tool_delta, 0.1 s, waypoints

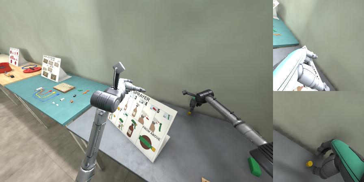R 422 513 523, 0 100 0, 48 0 88, 32, tips 15 23 125, 23 70 125, 6 71 126, -10 40 66, -22 39 59. L -2 241 403, 75 39 54, 58 0 -81, 63, tips 14 6 125, 15 -100 126, 6 -43 74, -10 -40 66, -21 -39 60. Base. Camera 1445, 0 56 83, 100 0 0

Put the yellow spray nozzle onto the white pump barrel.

R500500502500501500499t500500500i500500501m500500500r500500500l501501499 L500500500499501500500t500499501i500500500m500500500l500500500 B500500500
